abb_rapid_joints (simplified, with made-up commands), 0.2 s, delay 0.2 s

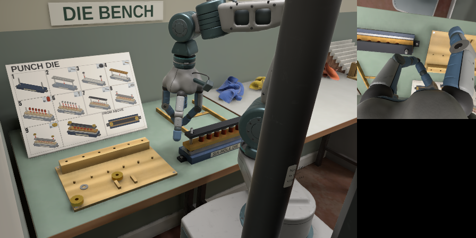R joints 22 -60 -19 127 0 71 -23, 401 85 132, 1 1 -100, 49 87 1, 0, tips 0 -9 157, 102 0 153, 0 10 157, -103 0 154. Torso joints 498. Base. Camera -296 411 514, 81 -37 -44, -40 -92 4
MoveAbsJ [21.6,-60.0,-18.6,127.1,0.4,70.8,-22.6], v10, fine, tool0;
g_MoveTo 0.0;
Set_thumb [0.0,-9.3,156.9];
Set_index [101.7,0.0,153.2];
Set_middle [0.0,9.5,157.1];
Set_ring [-102.7,0.0,153.6];
Set_torso [498.2];
Set_base [0.0,0.0,0.0];

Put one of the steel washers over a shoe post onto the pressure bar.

MoveAbsJ [25.0,-59.2,-22.1,130.4,0.3,71.6,-20.4], v80, fine, tool0;
Set_thumb [0.0,-4.2,155.2];
Set_index [101.8,0.0,153.1];
Set_middle [0.0,1.7,153.3];
Set_ring [-102.6,0.0,153.7];
